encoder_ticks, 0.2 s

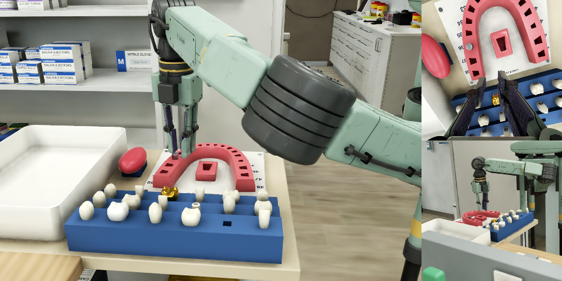R joints -29 112 75 102 65 99 44, 634 -212 98, 0 0 -100, -84 54 0, 23. Torso joints 618. Base. Camera 684 502 402, -14 -91 -38, -99 16 -1
1723,3327,2903,3206,2782,3172,2553,23,618,0,0,2048

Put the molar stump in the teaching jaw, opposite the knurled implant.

1693,3340,2903,3222,2769,3160,2463,23,618,0,0,2048
